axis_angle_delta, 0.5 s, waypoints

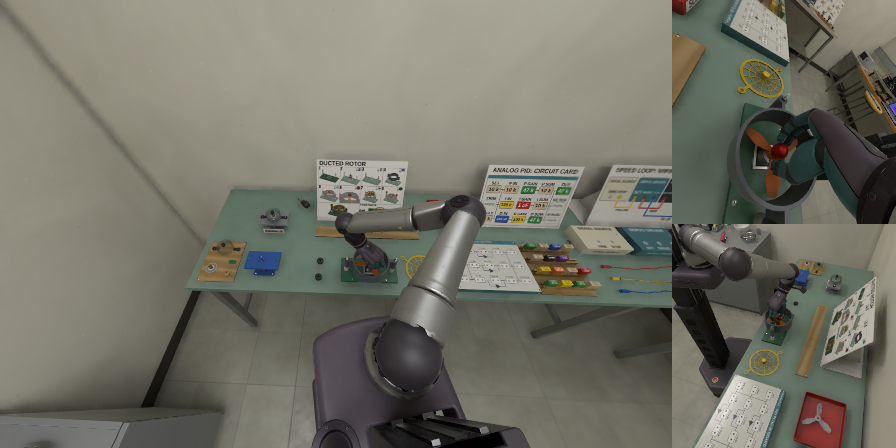R 425 -75 85, 0 1 -100, -58 -82 -1, 30, tips 15 24 124, 23 69 125, 7 69 125, -10 40 66, -22 39 60. Base. Head -10 52. Camera 17 140 896, 61 -11 -79, -17 -99 0

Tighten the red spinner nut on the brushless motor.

position: 0.1 0.0 0.1; rotation: 0.00 0.00 1.00 78.2; gripper: 2.9; thumb: 0.0 0.0 0.0; index: 0.0 0.0 0.0; middle: 0.0 -0.1 0.0; ring: 0.0 -0.1 0.0; little: 0.1 0.0 0.0
base: 0.0 0.0 0.0
head: 0.1 -0.1
